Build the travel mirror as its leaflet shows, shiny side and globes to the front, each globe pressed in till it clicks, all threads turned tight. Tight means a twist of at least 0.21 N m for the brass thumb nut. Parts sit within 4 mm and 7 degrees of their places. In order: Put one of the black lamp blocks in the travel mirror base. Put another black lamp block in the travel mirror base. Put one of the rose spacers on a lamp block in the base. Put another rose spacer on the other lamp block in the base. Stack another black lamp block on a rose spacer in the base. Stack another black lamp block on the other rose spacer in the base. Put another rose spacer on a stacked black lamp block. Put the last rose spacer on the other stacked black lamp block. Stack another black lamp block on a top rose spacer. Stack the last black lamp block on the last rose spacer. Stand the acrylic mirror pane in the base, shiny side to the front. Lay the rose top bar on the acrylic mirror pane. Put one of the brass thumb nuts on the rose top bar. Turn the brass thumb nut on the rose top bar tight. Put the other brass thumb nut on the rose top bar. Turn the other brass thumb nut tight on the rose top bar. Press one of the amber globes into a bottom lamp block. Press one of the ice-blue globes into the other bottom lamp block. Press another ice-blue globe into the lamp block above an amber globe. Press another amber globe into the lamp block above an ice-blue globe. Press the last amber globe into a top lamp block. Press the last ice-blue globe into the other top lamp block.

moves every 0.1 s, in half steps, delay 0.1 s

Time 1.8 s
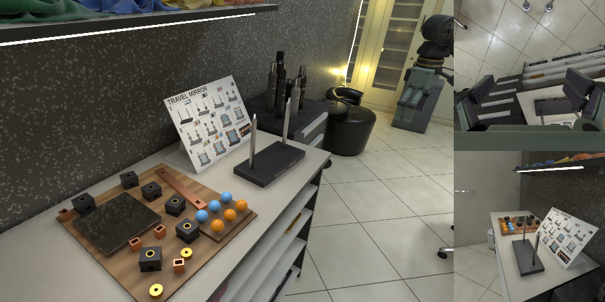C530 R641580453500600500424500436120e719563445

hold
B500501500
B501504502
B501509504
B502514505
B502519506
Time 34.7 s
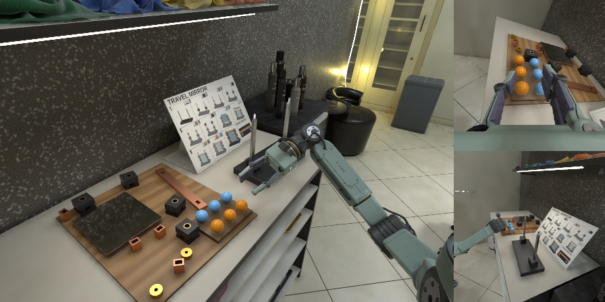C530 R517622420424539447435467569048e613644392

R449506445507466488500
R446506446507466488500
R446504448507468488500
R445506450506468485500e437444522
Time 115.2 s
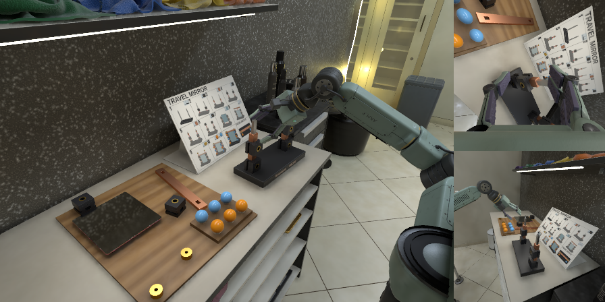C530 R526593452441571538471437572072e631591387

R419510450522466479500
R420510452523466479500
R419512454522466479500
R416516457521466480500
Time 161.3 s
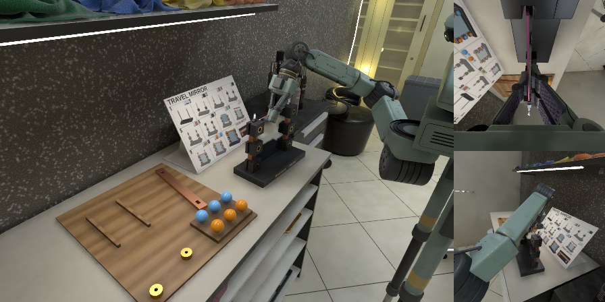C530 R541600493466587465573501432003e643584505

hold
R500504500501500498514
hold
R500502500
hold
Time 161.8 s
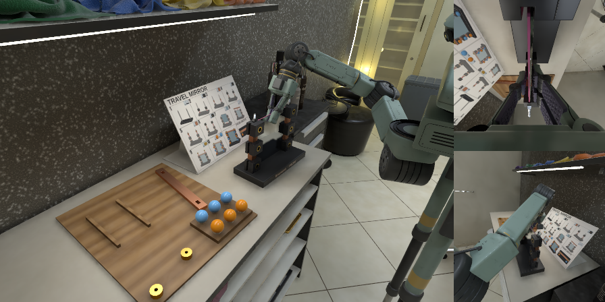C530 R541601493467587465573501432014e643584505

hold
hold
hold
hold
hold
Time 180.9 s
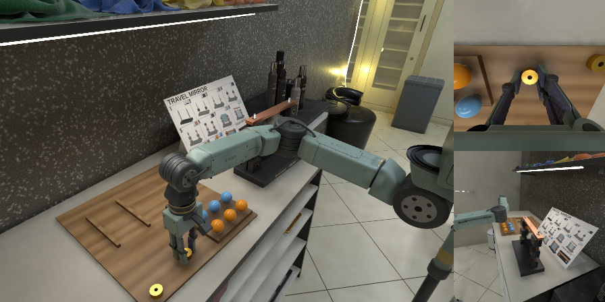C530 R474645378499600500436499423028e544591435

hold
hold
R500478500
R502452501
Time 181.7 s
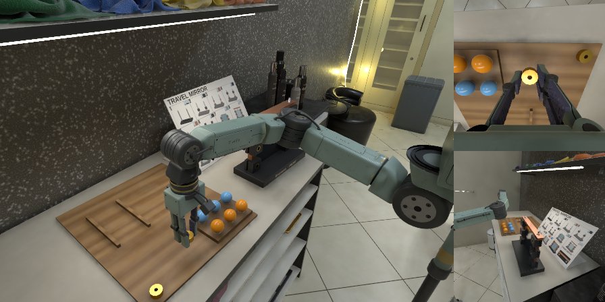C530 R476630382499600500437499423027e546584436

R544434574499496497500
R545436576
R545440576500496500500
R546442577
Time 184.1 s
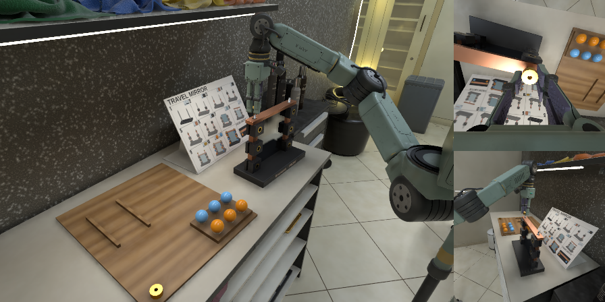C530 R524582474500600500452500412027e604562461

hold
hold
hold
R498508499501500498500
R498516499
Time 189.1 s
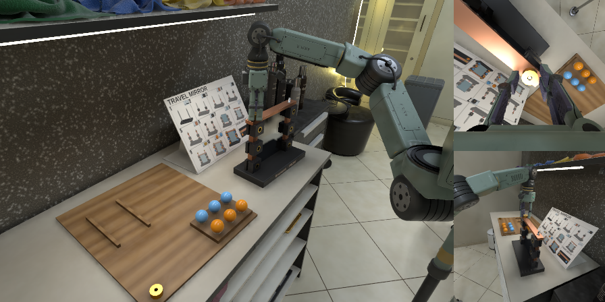C530 R524588474500600500500500400038e608551455

R500500500
R500500500500474500500
R500500500500430500500
R500500500500402500500
R500500500501394498500
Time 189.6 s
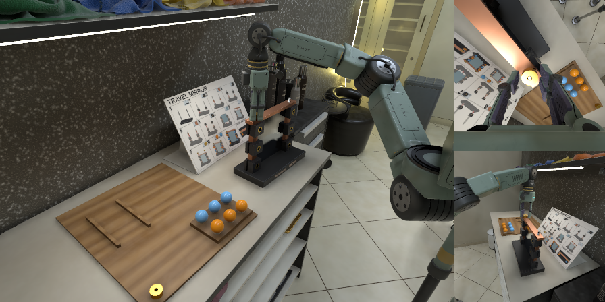C530 R524588474500600500515500401038e608553457

R499500497501392498500e489532517
R499500497498392499500
R500500500498390499500
R500500500500392500500
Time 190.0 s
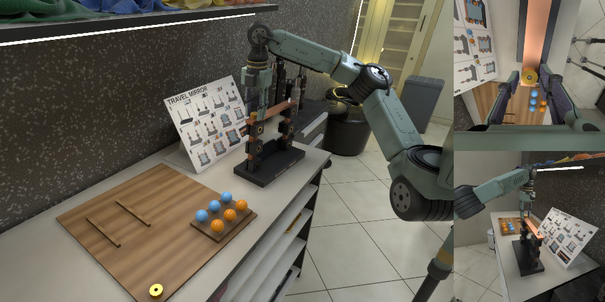C530 R524588474501600500587499451038e606559460

R500500500500390500500
R500500500500390500500
R501500498498390499500
R501500498498392499500e500502500
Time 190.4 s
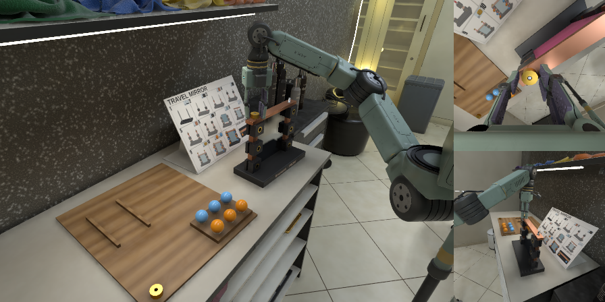C530 R524587474501600501595499531038e605564462

R500500500500392500500
R502498501500390500500e502500501
R500500500500392500500e503494497
R500500500500394500500
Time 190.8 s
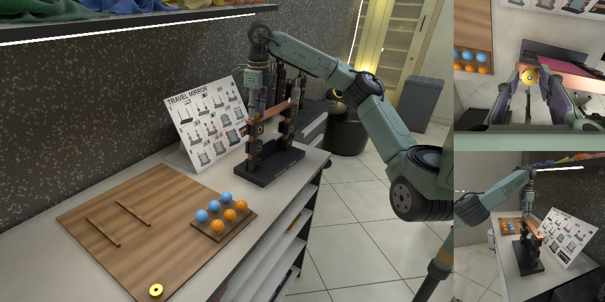C530 R524587474501600500541499591038e604565463

R502500501498392499500
R499500502498392499500e496510505
R500500500500390500500
R501498498500392500500e502500501
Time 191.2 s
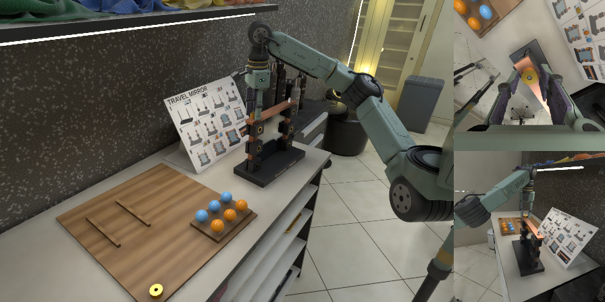C530 R524587474501600500462500592038e604566463

R500500500498390499500e501496498
R499500502498390499500e499496497
R499500502500394500500e500500500
R500500500500394500500e500500500
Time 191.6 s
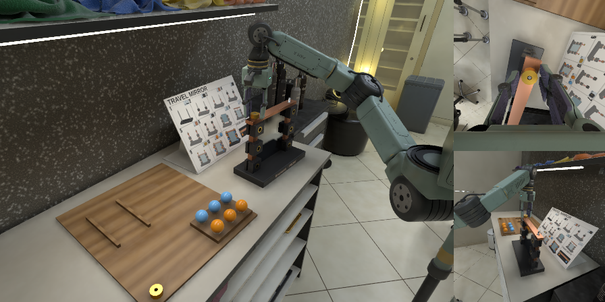C530 R524587474501600500406501534038e604566463

R500500500500390500500e500500500
R500500500500392500500e500500500
R500498500498392499500e498498499
R500498500498392499500e498498499
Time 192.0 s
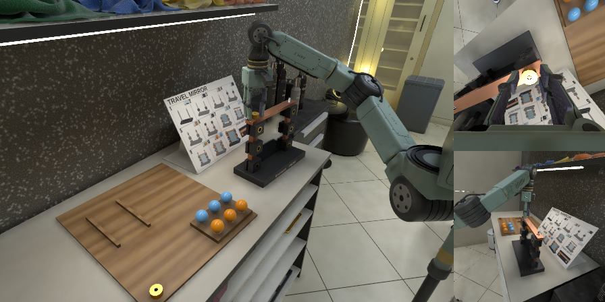C530 R524587474500600501410501455038e604566463

R499500502500414500500
R499500502500458500500
R500500500500490500500
hold
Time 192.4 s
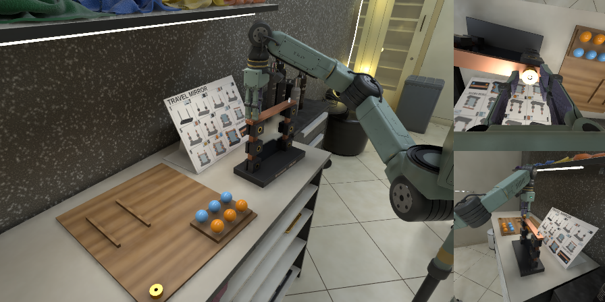C530 R524587474501600500450500413038e603567463

hold
R500500500500500500474
hold
hold
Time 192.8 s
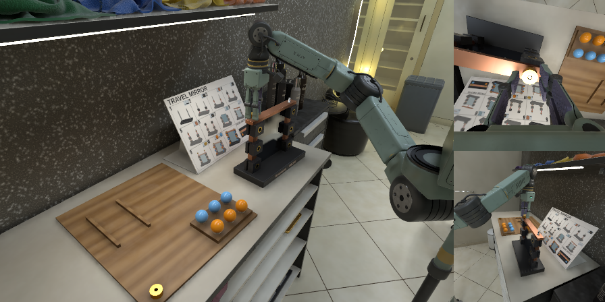C530 R524587474501600500451500413036e603567463

hold
hold
hold
hold
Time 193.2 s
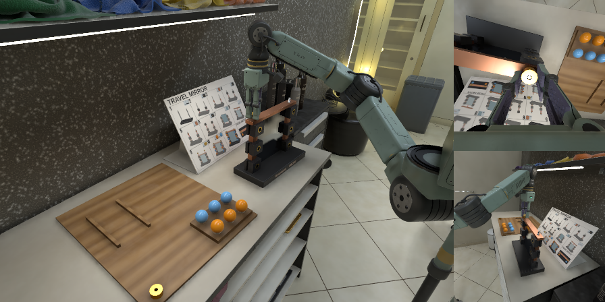C530 R524587474501600500451500413028e603567463

R500500500
R500500500500524500500
R500500500500568500500
R502500501500600500500e513474490
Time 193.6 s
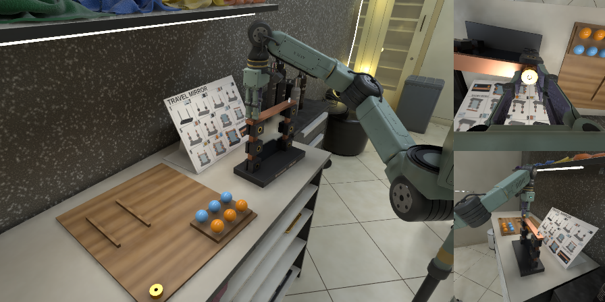C530 R524587474501600500438500421027e603566463

R503500499502606501500
R503500499502608501500
R501500498500608500500
R501500498500610500500
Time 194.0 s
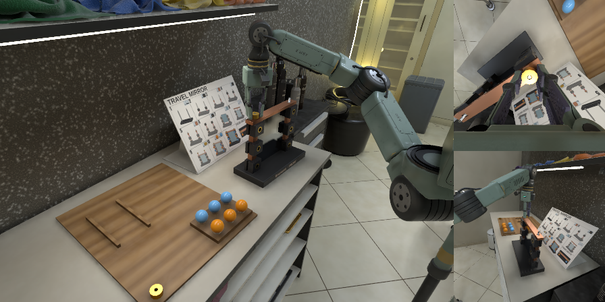C530 R524587474500600500400500491027e606561461

R501500498500608500500
R501500498500608500500
R501500498500608500500e502490494
R501500498500606500500
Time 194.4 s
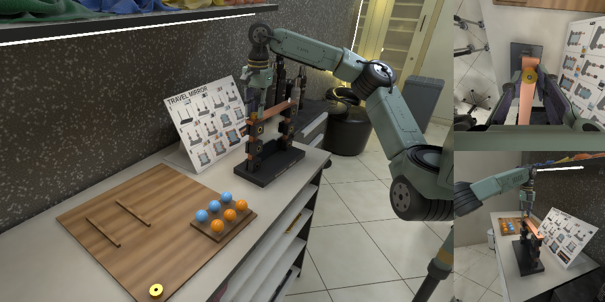C530 R524587474500600500426500567027e608556458

R501500498502608501500e500500500
R501500498503608499500
R499500497500610500500e497504503
R498500499500612500500e497504503
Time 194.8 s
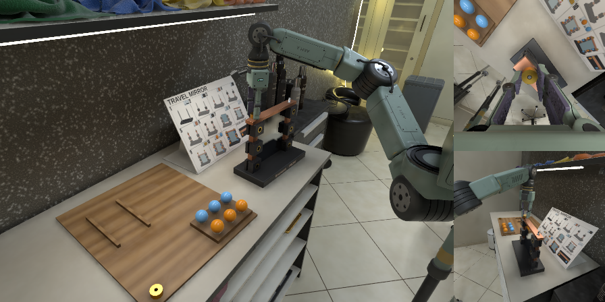C530 R524587474501600500499500600027e608555458

R498500499500608500500e497506503
R500500500502608501500e498500499
R500500500503608499500e499498497
R500500500501608498500e498500499
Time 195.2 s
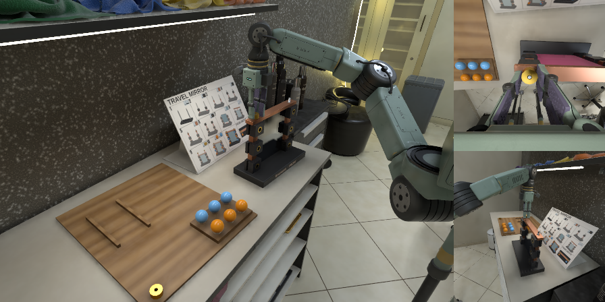C530 R524587474500600500572499569027e607556458

R500500500500610500500e497500501
R500500500501610498500e497502501
R500500500501608498500
R500500500500610500500e498500499
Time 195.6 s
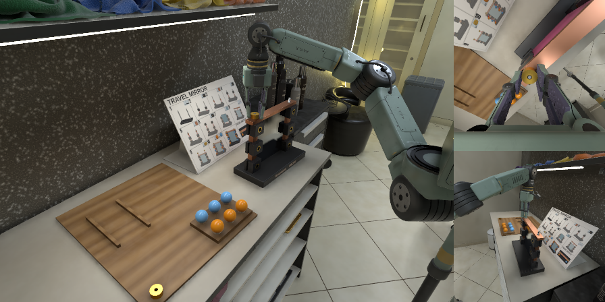C530 R524587474501600500600499494027e607556458

R500500500500610500500e497502501
R500500500501610498500e497506503
R502500501503610499500
R502500501500608500500
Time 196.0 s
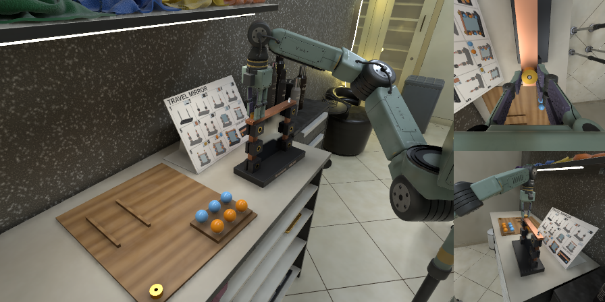C530 R524587474501600500562500422027e607556458

R502500501500608500500e505478487
R501500503501582498500
R501500503501536498500
hold
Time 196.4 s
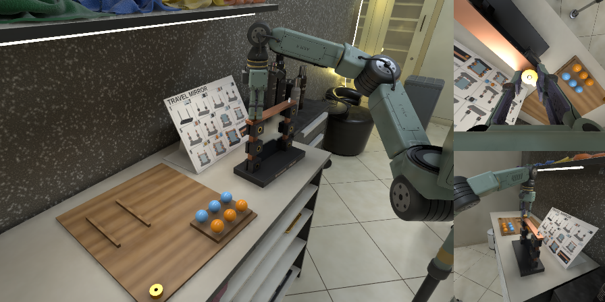C530 R524587474501600500501500400027e608552456

hold
R502500501500500500511
hold
hold
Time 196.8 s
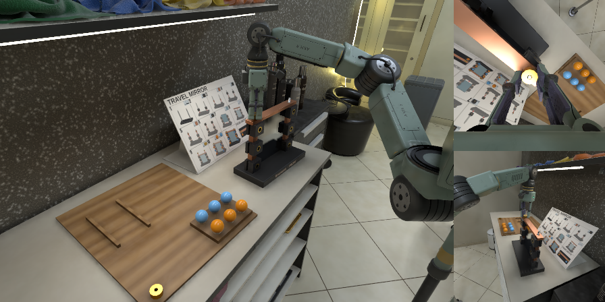C530 R524587474501600500500500400029e608552456

hold
R500500500500492500500
R498500499500454500500
R498500499500412500500
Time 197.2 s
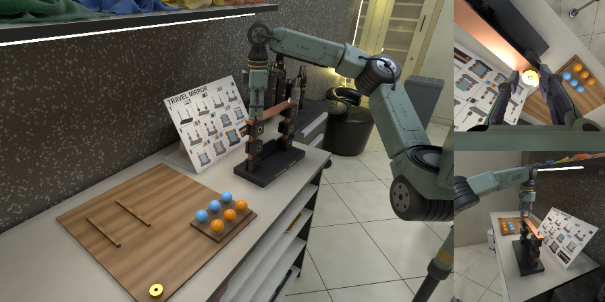C530 R524587474501600500507500400038e608552456

R500500500500394500500
R500500500500392500500
R498500499500392500500
R500500500500390500500
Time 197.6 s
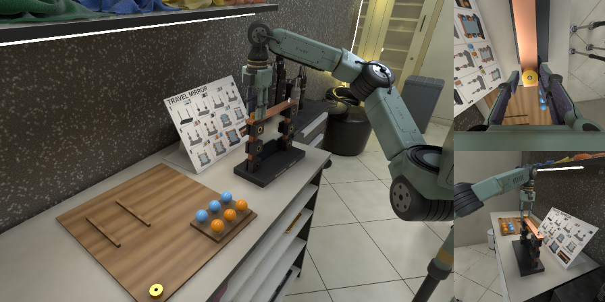C530 R524587474501600500575500434038e607557459

R500500500500392500500
R501500498498390499500
R501502498498390499500
R500502500500392500500e488528513
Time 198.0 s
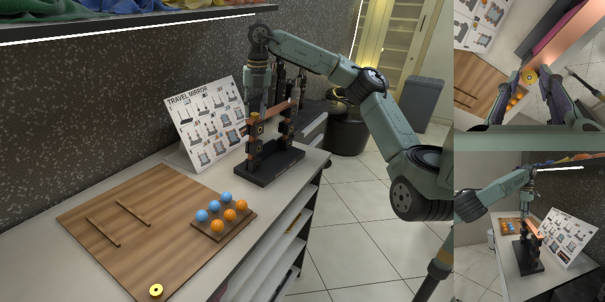C530 R524587474501600500599499511038e605562461

R500500500500392500500
R500500500500392500500e496512505
R500500500500394500500e500502500
R501500498500392500500e500500500
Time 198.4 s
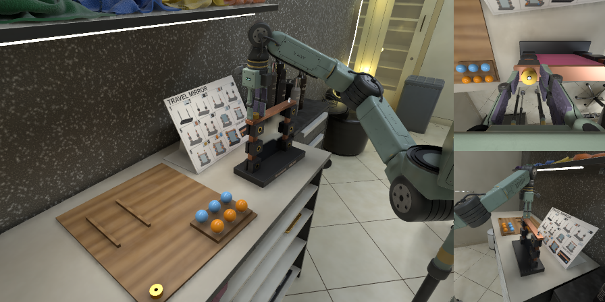C530 R524587474501600501560499580038e604566463

R502500501500392500500e499500502
R502500501498390499500e502500501
R502500501498392499500e500500500
R500500500500390500500e500500500
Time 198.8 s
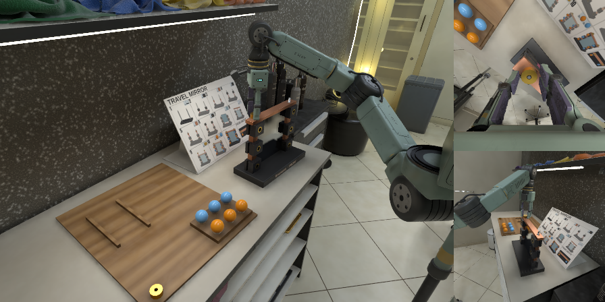C530 R524587474501600500482500598038e604566463

R500500500500392500500e500500500
R500500500500390500500e500500500
R500500500500390500500e500500500
R500500500500392500500e500500500
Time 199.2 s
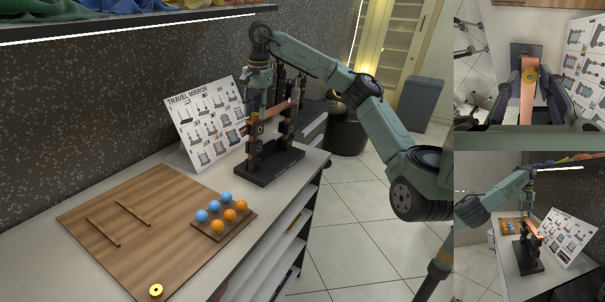C530 R524587474500600501416500554038e604567463

R499500502498390499500e500500500
R499500502498394499500e498498499
R500500500500392500500e500500500
R500500500500392500500e500500500
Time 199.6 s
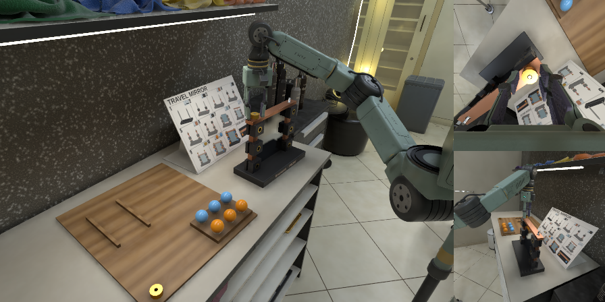C530 R524587474500600500403500475038e604566463

R500500500500390500500e498498499
R498500499500396500500e498498499
R500500500500438500500
R500500500500478500500
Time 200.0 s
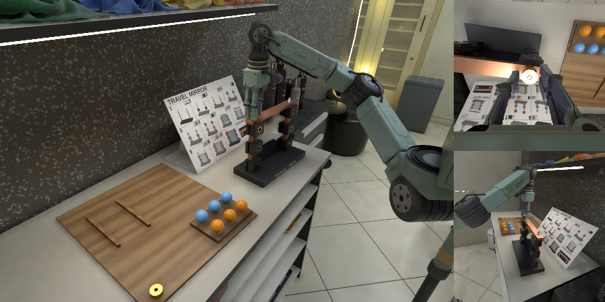C530 R524587474500600500447500415038e604566463

hold
hold
R500500500500500500474
hold
hold
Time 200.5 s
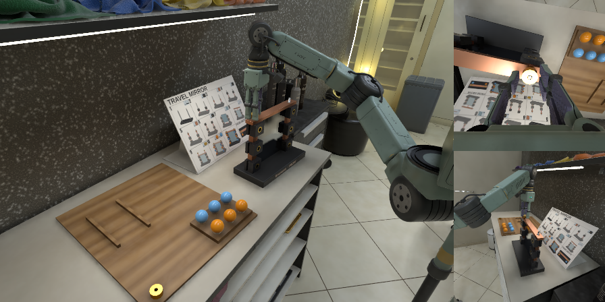C530 R524587474500600500450500413037e604567463

hold
hold
hold
hold
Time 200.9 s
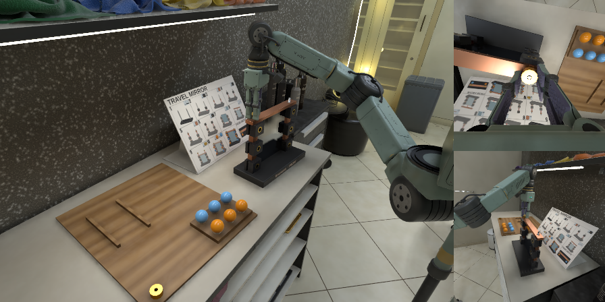C530 R524587474500600500451500413028e604567463

hold
R499500502500508500500
R499500502500546500500
R502500501500588500500
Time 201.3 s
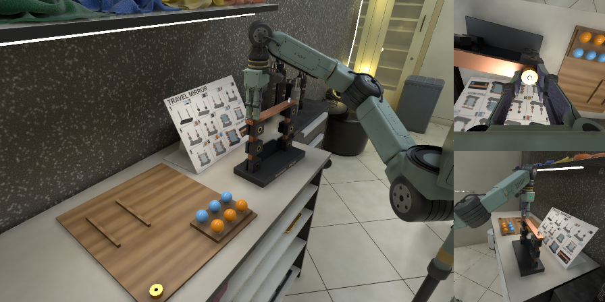C530 R524587474500600500450500413027e604567463

R502500501500608500500
R502500501500612500500
R502500501500610500500
R502500501501610498500
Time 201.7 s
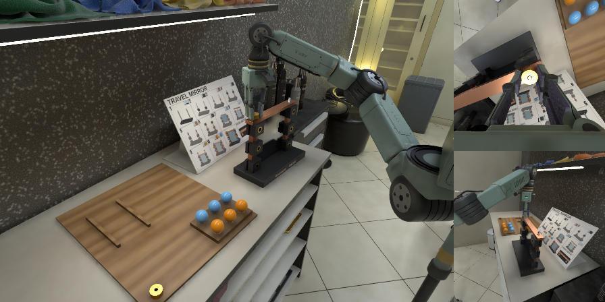C530 R524587474500600500405500470027e606563462

R502500501503608499500e509468484
R502500501503608499500
R502500501501612498500e505482489
R502500501500612500500e502492496
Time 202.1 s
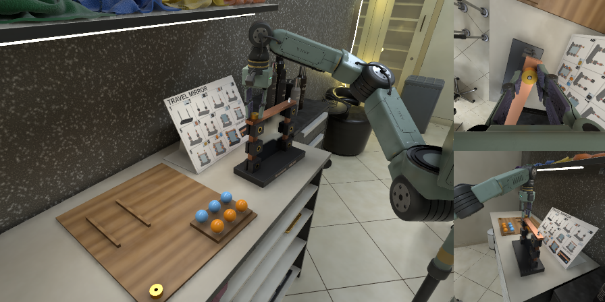C530 R524587474500600500413500549027e608557459

R502500501500612500500e502492496
R502500501501608498500e498498499
R502500501501610498500e498500499
R502500501503612499500e497504501
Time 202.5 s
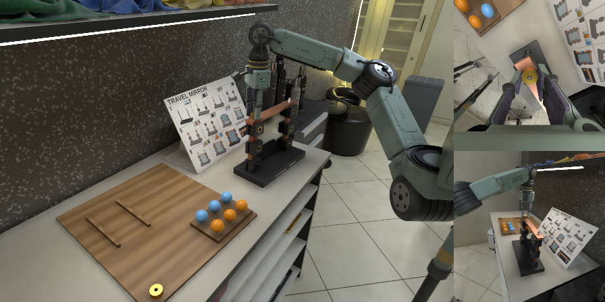C530 R524587474500600500477500597027e608556458

R502500501503608499500
R502500501503610499500e498498499
R502500501503610499500
R502500501501612498500e497504501
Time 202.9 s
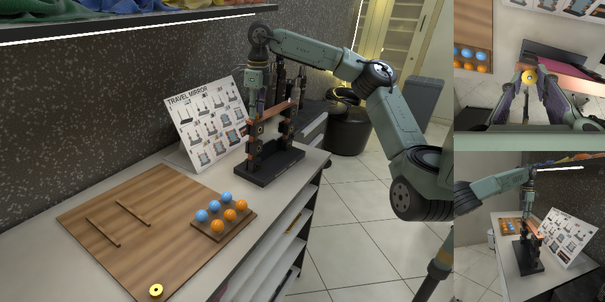C530 R524587474501600500556499583027e607556458

R502500501501610498500
R502500501501610498500e498500499
R502500501503608499500e499502502
R502500501503606499500e498504504
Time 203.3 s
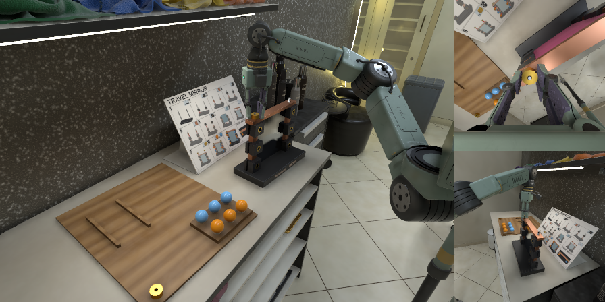C530 R524588474501600500599499513027e607555458

R502500501501608498500e497502501
R502500501501612498500e499496497
R502500501501610498500e498500499
R502500501500608500500
